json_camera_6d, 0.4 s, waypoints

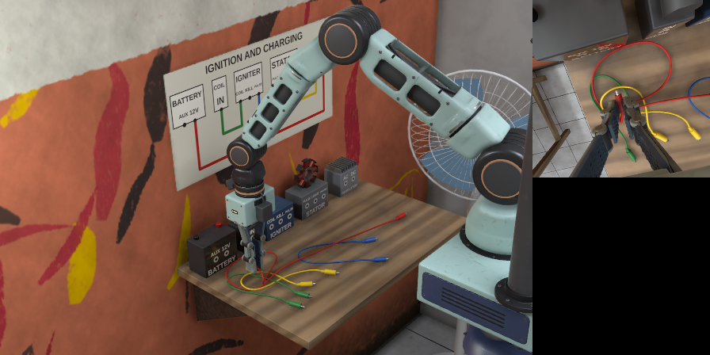R -26 191 1668, 5 89 46, 69 -36 63, 10. Base. Camera 986, -5 -89 -46
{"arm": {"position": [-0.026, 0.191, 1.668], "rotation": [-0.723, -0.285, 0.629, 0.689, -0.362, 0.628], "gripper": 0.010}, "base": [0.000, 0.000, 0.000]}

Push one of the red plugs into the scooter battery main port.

{"arm": {"position": [-0.037, 0.186, 1.678], "rotation": [-0.722, -0.285, 0.630, 0.690, -0.362, 0.627], "gripper": 0.000}, "base": [0.000, 0.000, 0.000]}
